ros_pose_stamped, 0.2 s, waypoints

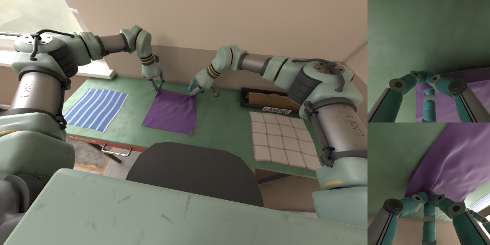R 589 57 789, 0 54 -84, -31 80 51, 0, tips 0 -10 148, 3 5 149, -6 4 148. L 588 238 791, 0 -14 -99, 50 -86 12, 0, tips 0 2 147, 5 -5 148, -9 -4 148. Base. Head 10 56. Camera 97 13 1242, 55 10 -83, 17 -99 0
right_pose: {position: {x: 0.5890, y: 0.0567, z: 0.7888}, orientation: {x: -0.151, y: 0.948, z: 0.278, w: 0.043}}
right_gripper: {position: 0.0000}
right_thumb: {thumb_x: 0.0000, thumb_y: -0.0100, thumb_z: 0.1479}
right_index: {index_x: 0.0034, index_y: 0.0048, index_z: 0.1487}
right_middle: {middle_x: -0.0057, middle_y: 0.0044, middle_z: 0.1481}
left_pose: {position: {x: 0.5881, y: 0.2379, z: 0.7906}, orientation: {x: 0.964, y: 0.256, z: -0.019, w: 0.068}}
left_gripper: {position: 0.0000}
left_thumb: {thumb_x: 0.0000, thumb_y: 0.0020, thumb_z: 0.1468}
left_index: {index_x: 0.0053, index_y: -0.0054, index_z: 0.1480}
left_middle: {middle_x: -0.0089, middle_y: -0.0039, middle_z: 0.1480}
base: {forward: 0.0000, left: 0.0000, turn_left: 0.000}
head: {pan: 0.173, tilt: 0.976}

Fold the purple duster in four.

right_pose: {position: {x: 0.5876, y: 0.0570, z: 0.7912}, orientation: {x: -0.151, y: 0.948, z: 0.278, w: 0.043}}
right_gripper: {position: 0.0493}
right_thumb: {thumb_x: 0.0000, thumb_y: 0.0236, thumb_z: 0.1242}
right_index: {index_x: -0.0338, index_y: -0.0191, index_z: 0.1081}
right_middle: {middle_x: 0.0308, middle_y: -0.0177, middle_z: 0.1106}
left_pose: {position: {x: 0.5874, y: 0.2383, z: 0.7940}, orientation: {x: 0.964, y: 0.256, z: -0.018, w: 0.068}}
left_gripper: {position: 0.0509}
left_thumb: {thumb_x: 0.0000, thumb_y: -0.0289, thumb_z: 0.1227}
left_index: {index_x: -0.0325, index_y: 0.0181, index_z: 0.1094}
left_middle: {middle_x: 0.0305, middle_y: 0.0176, middle_z: 0.1107}
base: {forward: 0.0002, left: -0.0001, turn_left: 0.000}
